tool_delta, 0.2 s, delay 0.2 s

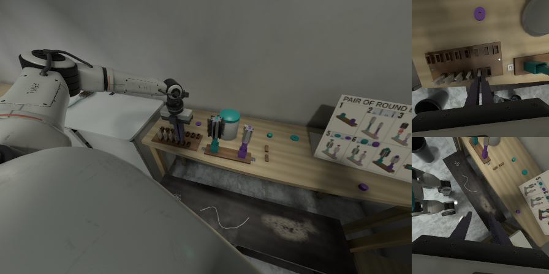R 437 248 52, -16 96 24, 84 0 55, 51. L -124 510 491, 0 100 0, 96 0 -27, 6. Base. Head 38 46. Camera 576, 0 72 70, 100 0 0

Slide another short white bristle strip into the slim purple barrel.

R500500500 L502513422499500526494 B500500500 E499500
